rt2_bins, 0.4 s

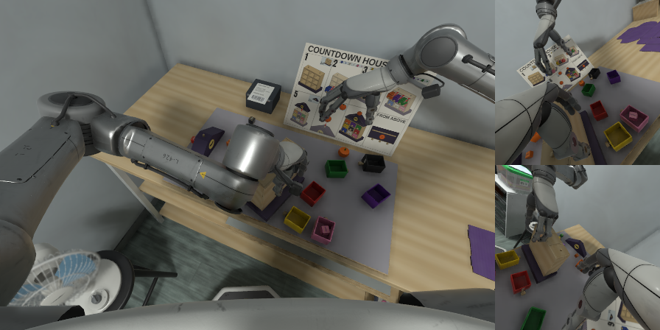R 573 -289 241, 0 0 -100, 26 96 0, 104, tips 9 -10 133, 25 112 135, 6 113 135, -11 113 131. L 414 -119 189, -7 -8 -99, -75 66 0, 65, tips 12 -10 134, 26 -92 136, 7 -92 135, -11 -43 72. Base. Head -2 55. Camera 127 -6 688, 56 -2 -83, -3 -100 0

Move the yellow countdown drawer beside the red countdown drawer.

0 128 128 128 128 128 128 0 128 128 128 128 128 128 128 128 128 128 128 128 106 109 64 142 116 134 94 128 128 128 128 128 128 128 128 128 128 128 128 128 128 128 128 128
